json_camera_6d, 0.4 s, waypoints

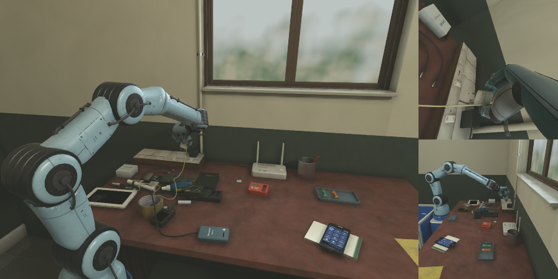R -124 13 1301, 13 58 81, -82 -40 42, 32, tips 18 31 148, 28 80 149, 7 81 149, -12 52 67, -26 50 61. Camera 565, 0 -95 -33
{"arm": {"position": [-0.124, 0.013, 1.301], "rotation": [-0.560, 0.715, -0.419, -0.818, -0.396, 0.417], "gripper": 0.032, "thumb": [0.018, 0.031, 0.148], "index": [0.028, 0.080, 0.149], "middle": [0.007, 0.081, 0.149], "ring": [-0.012, 0.052, 0.067], "little": [-0.026, 0.050, 0.061]}}

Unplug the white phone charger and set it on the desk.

{"arm": {"position": [-0.093, 0.021, 1.283], "rotation": [-0.778, 0.457, -0.432, -0.628, -0.532, 0.568], "gripper": 0.017, "thumb": [0.021, 0.061, 0.139], "index": [0.026, 0.065, 0.145], "middle": [0.007, 0.065, 0.144], "ring": [-0.013, 0.052, 0.067], "little": [-0.026, 0.049, 0.061]}}
